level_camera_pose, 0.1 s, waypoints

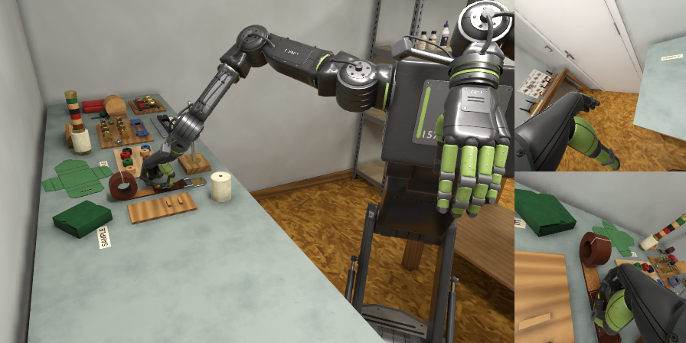R -283 533 937, 0 100 0, -96 0 27, 5, tips 18 32 106, 19 60 108, 7 45 63, -10 42 56, -22 42 51. L 269 251 459, 0 100 0, 32 0 95, 96, tips 15 12 123, 21 -106 124, 4 -106 125, -13 -107 122, -28 -104 102. Base. Camera 1400, 0 45 89, 100 -1 0
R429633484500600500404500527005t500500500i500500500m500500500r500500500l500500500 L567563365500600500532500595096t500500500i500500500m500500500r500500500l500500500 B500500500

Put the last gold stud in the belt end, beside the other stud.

R429635484500600500403500526000t500506497i501492495r501500500l501499501
